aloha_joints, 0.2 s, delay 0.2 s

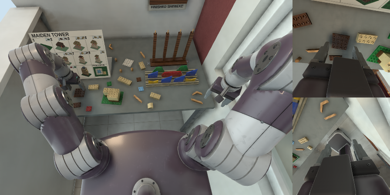R joints 35 -13 41 114 0 38 0, 281 -342 220, 1 -1 -100, -58 -82 0, 71. L joints 27 52 19 72 0 38 -29, 489 403 59, 0 0 -100, -5 -100 0, 75. Torso joints 692. Base. Camera 7 -3 789, 47 -3 -88, -6 -100 0
[0.464, 0.899, 0.323, 1.261, 0.000, 0.656, -0.514, 0.80, 0.612, -0.224, 0.714, 1.983, 0.005, 0.656, -0.001, 0.75, 0.692, 0.000, 0.000, 0.000]

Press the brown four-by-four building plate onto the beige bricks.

[0.465, 0.911, 0.326, 1.255, 0.000, 0.647, -0.516, 0.80, 0.611, -0.225, 0.713, 1.983, 0.005, 0.657, -0.001, 0.75, 0.692, 0.000, 0.000, 0.000]
